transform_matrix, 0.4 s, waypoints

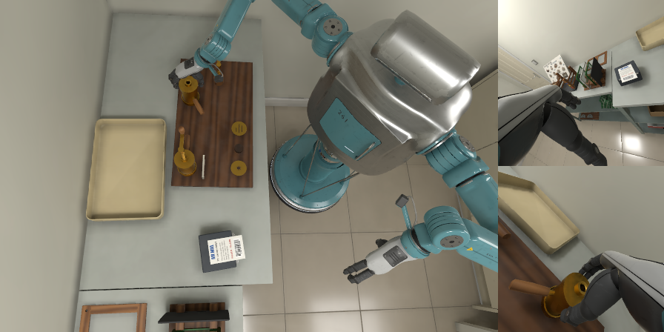R 420 -507 115, 0 -1 -100, 81 -58 1, 72, tips 15 3 124, 21 90 125, 4 90 125. L 441 279 337, 0 0 -100, -100 0 0, 96, tips 15 12 123, 21 -106 124, 4 -106 125. Base. Camera 725 49 1142, -25 -17 -95, -76 65 9
right matrix: 0.581 0.814 0.002 0.420 0.814 -0.581 -0.012 -0.507 -0.008 0.009 -1.000 0.115; gripper: 0.072; thumb: 0.015 0.003 0.124; index: 0.021 0.090 0.125; middle: 0.004 0.090 0.125
left matrix: 0.001 -1.000 -0.001 0.441 -1.000 -0.001 -0.002 0.279 0.002 0.001 -1.000 0.337; gripper: 0.096; thumb: 0.015 0.012 0.123; index: 0.021 -0.106 0.124; middle: 0.004 -0.106 0.125
base: 0.000 0.000 0.000

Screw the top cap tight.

right matrix: -0.055 0.998 0.008 0.419 0.998 0.055 0.000 -0.508 0.000 0.008 -1.000 0.115; index: 0.021 0.091 0.125
left matrix: 0.001 -1.000 -0.001 0.441 -1.000 -0.001 -0.001 0.279 0.001 0.001 -1.000 0.337
